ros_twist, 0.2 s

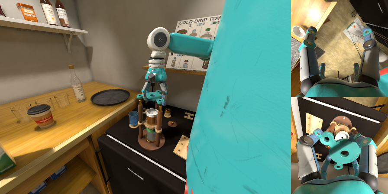R 293 -425 265, 0 0 -100, 88 -48 0, 107, tips 0 -60 123, 40 0 123, 0 61 123, -40 0 123. L 478 103 428, 0 0 -100, 0 -100 0, 126, tips 0 73 123, 73 0 123, 0 -73 123, -73 0 123. Base. Head -58 25. Camera 125 -78 444, 48 -77 -42, -85 -53 0

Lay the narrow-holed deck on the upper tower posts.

right_twist: {linear: {x: -0.004, y: 0.005, z: -0.018}, angular: {x: 0.00, y: 0.00, z: 0.04}}
right_gripper: {position: 0.092}
right_thumb: {thumb_x: 0.000, thumb_y: 0.000, thumb_z: 0.000}
right_index: {index_x: 0.000, index_y: 0.000, index_z: 0.000}
right_middle: {middle_x: 0.005, middle_y: -0.005, middle_z: 0.000}
right_ring: {ring_x: 0.000, ring_y: 0.000, ring_z: -0.005}
left_twist: {linear: {x: 0.000, y: 0.000, z: 0.000}, angular: {x: 0.00, y: 0.00, z: 0.00}}
left_gripper: {position: 0.126}
left_thumb: {thumb_x: 0.000, thumb_y: 0.000, thumb_z: 0.000}
left_index: {index_x: 0.000, index_y: 0.000, index_z: 0.000}
left_middle: {middle_x: 0.000, middle_y: 0.000, middle_z: 0.000}
left_ring: {ring_x: 0.000, ring_y: 0.000, ring_z: 0.000}
cmd_vel: {linear: {x: 0.000, y: 0.000}, angular: {z: 0.00}}
head: {pan: 0.00, tilt: 0.00}
